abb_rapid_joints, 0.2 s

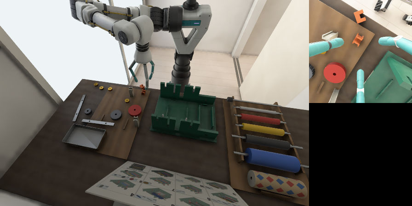R joints 142 64 -121 125 -74 89 154, 407 -248 109, -2 -6 -100, 15 99 -6, 76, tips 0 -43 200, 39 23 200, -39 23 200. Torso joints 202. Base. Camera 988 -121 644, -63 -8 -77, -8 100 -4
MoveAbsJ [141.9,64.4,-121.1,124.9,-74.4,89.4,153.7], vmax, fine, tool0;
g_MoveTo 76.5;
Set_thumb [0.0,-42.8,199.8];
Set_index [39.5,22.7,199.8];
Set_middle [-39.4,22.8,199.8];
Set_torso [201.8];
Set_base [0.0,0.0,0.0];

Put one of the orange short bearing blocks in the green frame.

MoveAbsJ [138.0,64.5,-125.0,126.7,-80.1,83.6,155.0], vmax, fine, tool0;
g_MoveTo 58.2;
Set_thumb [0.0,-37.8,199.8];
Set_index [28.4,16.7,199.8];
Set_middle [-28.4,16.8,199.8];
Set_base [0.1,-0.1,0.0];
